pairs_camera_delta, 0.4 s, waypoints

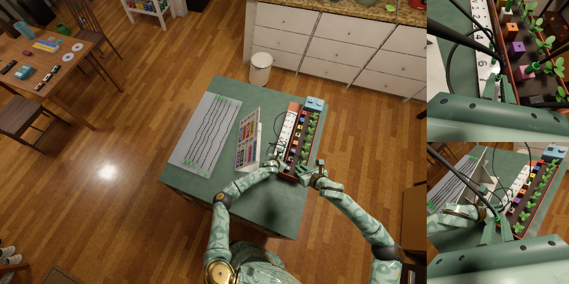R 411 121 948, -17 -31 94, 94 -32 6, 12. L 395 95 1171, 54 -18 82, 73 60 -35, 12. Base. Camera 2093, -9 -42 -90

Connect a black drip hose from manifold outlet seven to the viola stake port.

R: position x=+0 y=+0 z=+0 grip=-12 | L: position x=+0 y=-2 z=+1 rotation rx=-0.1 ry=+0.0 rz=+0.0 grip=-12 | base forward=+0 left=+0 turn_left=+0.0
